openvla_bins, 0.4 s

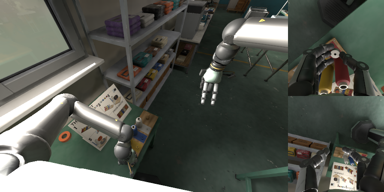R 335 -35 601, 1 64 77, -16 76 -63, 34, tips 0 -27 145, 23 103 129, 0 25 147, -23 102 130. L -93 395 646, 0 66 75, -94 26 -23, 19, tips 0 17 144, 23 -13 145, 0 -20 147, -23 -12 145. Base. Camera 1648, 0 -66 -75

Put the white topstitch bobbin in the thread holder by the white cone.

129 128 128 128 128 128 68 128 128 128 128 128 128 128 128 128 128 128 128 161 95 159 128 128 128 9 128 128 128 128 128 128 128 128 128 128 128 128 128 128 128
